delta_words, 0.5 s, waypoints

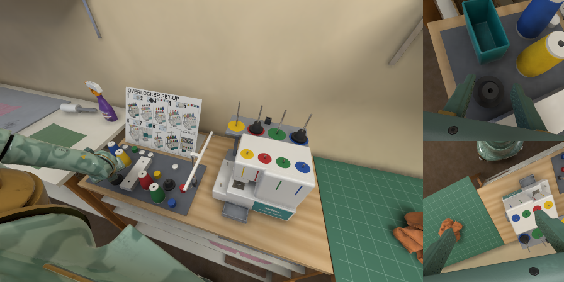R 244 2 86, 0 100 0, -87 0 49, 110. L -428 578 393, -38 82 43, 75 1 66, 50. Base. Head 30 45. Camera 645, 0 70 71, 100 0 0

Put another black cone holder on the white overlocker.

R right 0 L down 25 near 1 tipaway 0 B500500500
